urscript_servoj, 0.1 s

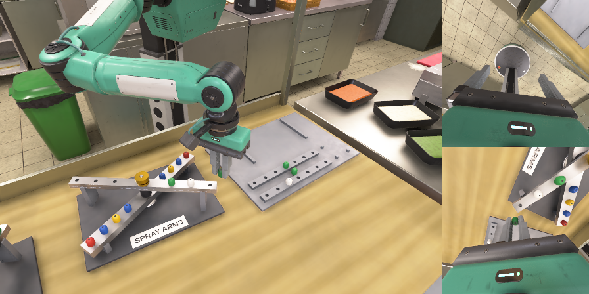R joints 55 66 -51 84 -104 95 -84, 592 -548 123, 1 0 -100, -99 -12 -1, 14. L joints 111 24 -81 123 -65 94 -79, 370 26 353, 1 0 -100, 0 -100 0, 110. Torso joints 713. Base. Camera 823 -899 549, -42 64 -65, 83 56 1
servoj([0.9672, 1.1542, -0.8864, 1.4716, -1.8158, 1.6547, -1.4676]) # right
rq_move(222) # right
servoj([1.9316, 0.4173, -1.4103, 2.1424, -1.1370, 1.6375, -1.3743]) # left
rq_move(0) # left
set_torso([0.713])
set_base([0.000, 0.000, 0.0000])

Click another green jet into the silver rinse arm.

servoj([0.9602, 1.1930, -0.8788, 1.4591, -1.7987, 1.6512, -1.5109]) # right
rq_move(255) # right
servoj([1.9310, 0.4181, -1.4107, 2.1419, -1.1375, 1.6378, -1.3756]) # left
set_base([0.000, 0.000, -0.0002])
